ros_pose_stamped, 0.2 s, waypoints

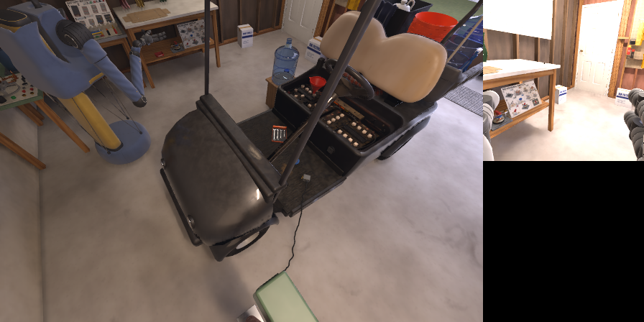R 787 -176 962, 100 2 -1, 2 -100 1, 152, tips 0 -92 177, 15 90 178, -15 90 178. Base. Camera -740 -1896 1822, 52 27 -81, 46 -89 0
pose: {position: {x: 0.7870, y: -0.1759, z: 0.9625}, orientation: {x: -0.709, y: -0.010, z: -0.705, w: 0.006}}
gripper: {position: 0.1523}
thumb: {thumb_x: 0.0000, thumb_y: -0.0919, thumb_z: 0.1766}
index: {index_x: 0.0152, index_y: 0.0903, index_z: 0.1782}
middle: {middle_x: -0.0152, middle_y: 0.0903, middle_z: 0.1782}
base: {forward: 0.0000, left: 0.0000, turn_left: 0.000}

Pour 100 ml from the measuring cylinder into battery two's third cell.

pose: {position: {x: 0.7869, y: -0.1764, z: 0.9625}, orientation: {x: -0.709, y: -0.010, z: -0.705, w: 0.006}}
thumb: {thumb_x: 0.0000, thumb_y: -0.0917, thumb_z: 0.1767}
index: {index_x: 0.0152, index_y: 0.0901, index_z: 0.1782}
middle: {middle_x: -0.0152, middle_y: 0.0901, middle_z: 0.1782}
base: {forward: 0.0345, left: 0.0000, turn_left: -0.029}
